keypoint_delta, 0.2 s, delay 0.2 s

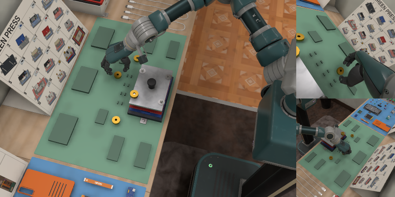R -96 1008 695, 0 100 0, -99 0 -14, 40, tips 15 19 124, 23 74 125, 6 74 125, -10 40 66, -21 39 60. Base. Camera 1051, 2 87 49, 100 -2 0

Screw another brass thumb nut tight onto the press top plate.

R500514500499500500499500500t500500500i500500500r500500500l500500500 B500500500
